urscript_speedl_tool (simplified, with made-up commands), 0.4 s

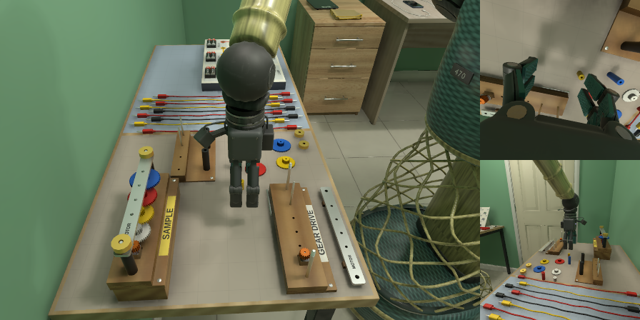R 11 440 444, 0 100 -1, 0 1 100, 84. Camera 499, 0 65 76, 100 -1 0

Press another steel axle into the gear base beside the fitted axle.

speedl(in_tool([0.001, -0.001, 0.012, -0.02, 0.01, 0.01]), a=5)
rq_move(65)
